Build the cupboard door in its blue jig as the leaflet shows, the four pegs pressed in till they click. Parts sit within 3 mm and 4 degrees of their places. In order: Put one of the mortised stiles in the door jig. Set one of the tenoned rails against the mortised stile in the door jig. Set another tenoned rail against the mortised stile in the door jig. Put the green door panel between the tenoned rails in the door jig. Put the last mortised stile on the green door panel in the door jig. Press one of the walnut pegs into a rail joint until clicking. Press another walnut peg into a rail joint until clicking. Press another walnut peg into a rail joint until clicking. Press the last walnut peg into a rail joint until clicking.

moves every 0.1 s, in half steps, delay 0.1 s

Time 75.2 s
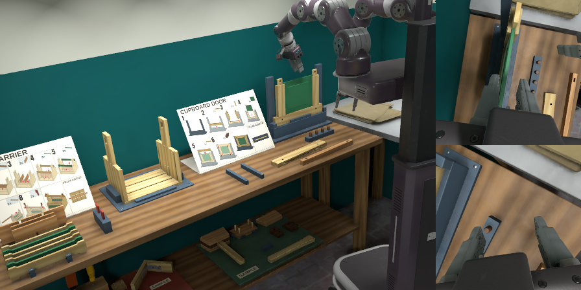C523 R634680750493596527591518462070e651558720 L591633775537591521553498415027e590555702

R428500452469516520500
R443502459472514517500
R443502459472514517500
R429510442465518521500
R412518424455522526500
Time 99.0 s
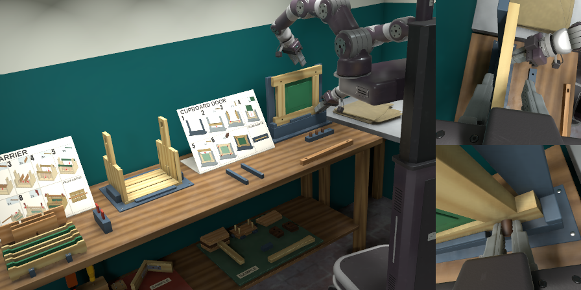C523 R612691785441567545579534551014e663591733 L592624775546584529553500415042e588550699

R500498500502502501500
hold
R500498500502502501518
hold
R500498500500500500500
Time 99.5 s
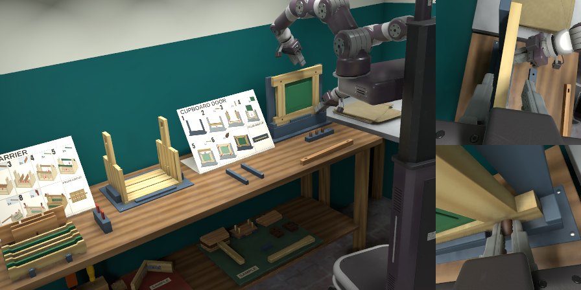C523 R612691785442567546579534551014e662590732 L592624775546584528553499415042e588549699

hold
hold
hold
hold
hold
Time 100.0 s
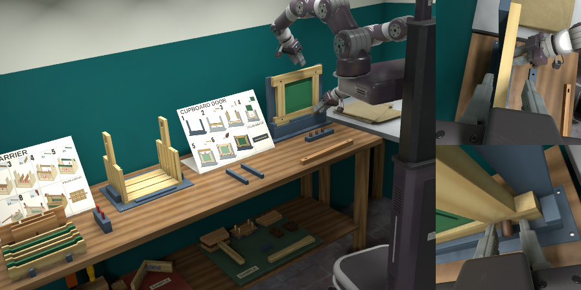C523 R612691785442567546579534551032e662590732 L592624775546584528553499415042e588549699

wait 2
R507496490
R515496477500502500504
R525496464496506499500
R529492458492510498500
R527492466482524497500
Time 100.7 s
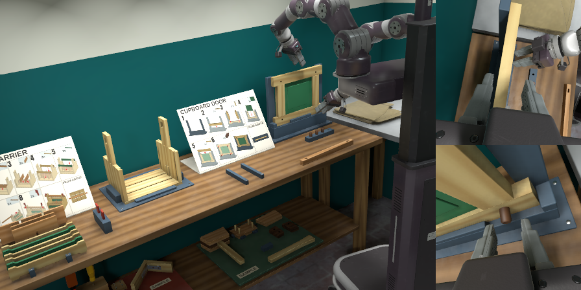C523 R616690779444569547581534547036e662585732 L592624775546584528553499415042e588549699

R519492478471538494500
R508490488462546489500
R500488494458550488500
R493492488453550489500
R489496480451550488500
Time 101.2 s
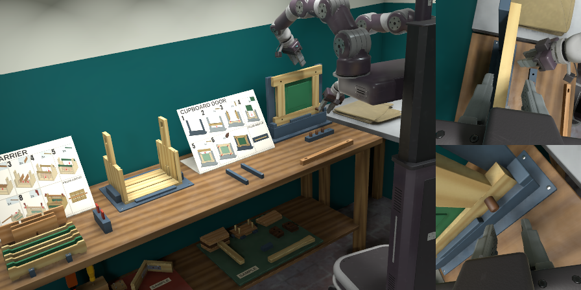C523 R618689775471589535594533493036e655576729 L592624775546584528553499415042e588549699

R485506465449548489500
R480512448449546496500
R480518438450544506500
R485518435452546513500
R490516441457550521500
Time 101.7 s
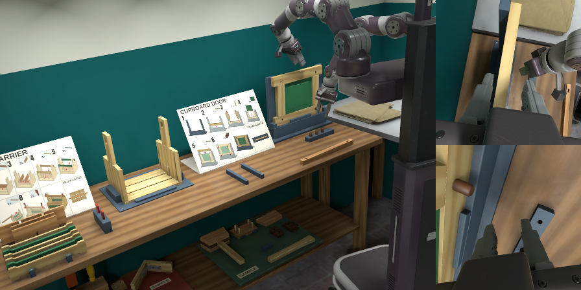C523 R613692763479598506582521447036e653580727 L592624775546584528553499415042e588549699

R492510450462550524500
R498508458463552529500
R497504466466552532500
R499502475467552534500
R500500479469552535500
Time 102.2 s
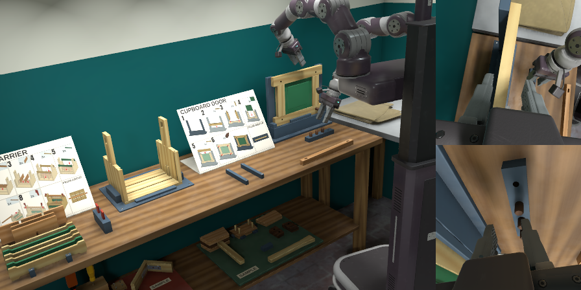C523 R611694752453588490543513411036e658583730 L592624775546584528553499415042e588549699

R500500485473550534500
R501500490476546533500
R501498496482534526500
R501500498489522518500
R501500498495512509500
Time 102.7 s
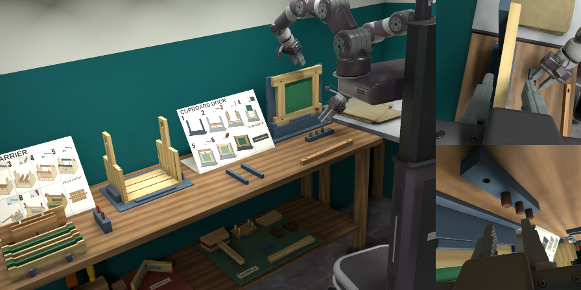C523 R610694751431572496507501400036e664588732 L592624775546584528553499415042e588549699

hold
hold
hold
hold
R501506496
R501514496498500501500
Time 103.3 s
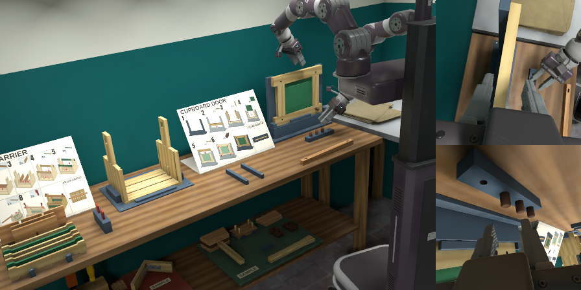C523 R610695751430571497505500400036e664589732 L592624775546584528553499415042e588549699

R501524496
R501532496499500502500
R499534496
R499530498
R499522498
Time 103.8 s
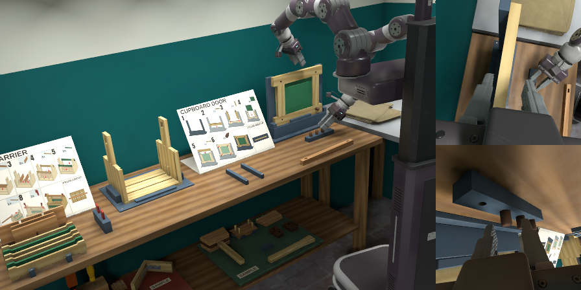C523 R609703750429570496505499400036e665598731 L592624775546584528553499415042e588549699

R499514498
hold
hold
hold
R502498499500500500464
hold
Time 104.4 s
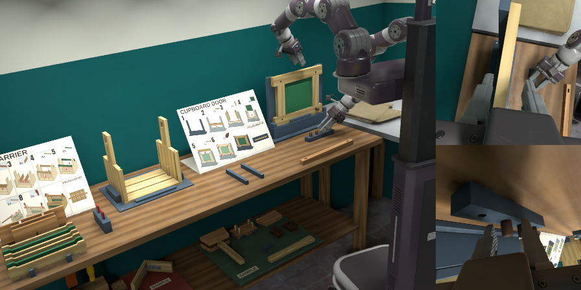C523 R609705750429570496505499400031e665600730 L592624775546584528553499415042e588549699

hold
hold
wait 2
R501490498
R501482498
R501468498502498501500
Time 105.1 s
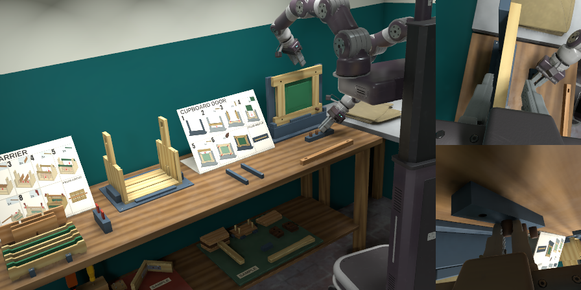C523 R609704750429570496505499400014e665598730 L592624775546584528553499415042e588549699

R502456499504494499500
R504448499516486494500
R506444500528478491500
R510438503539470488500
R514434508546462484500
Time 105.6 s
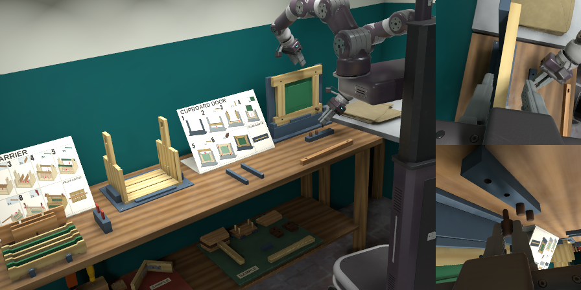C523 R610692751432573499517514402014e663582731 L592624775546584528553499415042e588549699

R518430511551458483500
R519428514551458483500
R520426518551458483500
R523426521551458483500
R524426526551460483500
